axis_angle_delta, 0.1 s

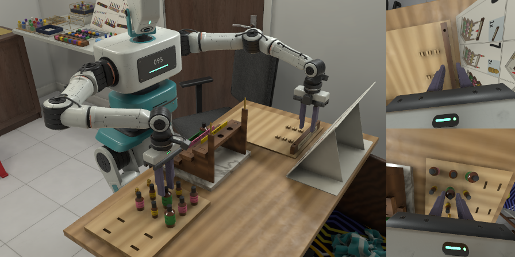R 469 -305 90, 0 0 -100, 8 -100 0, 34. L 619 367 72, 0 0 -100, 100 7 0, 36. Base. Camera 1242 -1005 922, -58 64 -51, 75 66 -3

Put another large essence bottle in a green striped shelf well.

right position: 0.0 0.0 0.0; gripper: 0.0
left position: 0.0 0.0 0.0
base: 0.0 0.0 0.0
